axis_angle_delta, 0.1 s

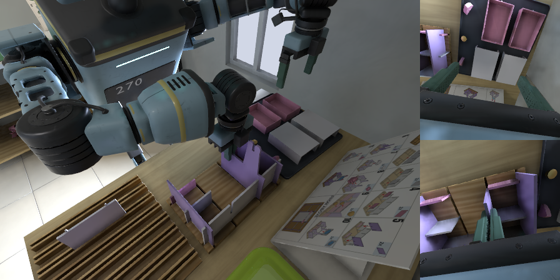R 498 32 867, -1 0 -100, 0 100 0, 4. L 495 292 999, 0 0 -100, 10 99 0, 110. Base. Camera 746 -237 1322, -53 43 -73, 66 75 -4

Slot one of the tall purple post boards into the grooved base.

right position: 0.0 0.0 -0.5; gripper: 0.0
left position: 0.0 0.0 0.0
